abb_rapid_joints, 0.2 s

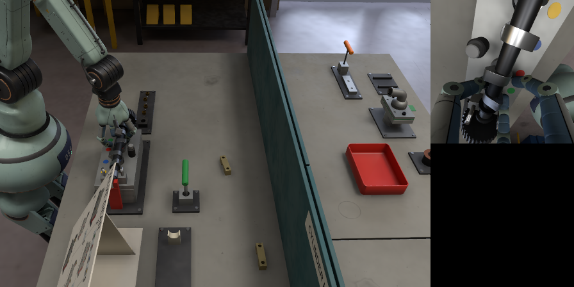R joints 26 2 134 12 41 156, 276 -118 113, -2 9 -100, -98 20 4, 35, tips 0 -30 147, 23 13 146, -16 13 146. Torso joints 285. Base. Camera 499 -1081 977, 6 73 -68, 100 -6 3
MoveAbsJ [26.3,2.4,133.9,11.5,41.2,156.3], vmax, fine, tool0;
g_MoveTo 35.0;
Set_thumb [0.0,-29.5,147.1];
Set_index [23.0,13.2,146.4];
Set_middle [-15.6,13.2,145.9];
Set_torso [285.4];
Set_base [0.0,0.0,0.0];

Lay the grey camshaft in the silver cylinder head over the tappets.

MoveAbsJ [25.9,2.3,133.9,11.3,41.1,157.1], vmax, fine, tool0;
g_MoveTo 34.0;
Set_thumb [0.0,-24.3,146.9];
Set_index [20.5,11.7,146.6];
Set_middle [-24.4,12.1,146.9];
Set_base [0.0,0.1,0.0];
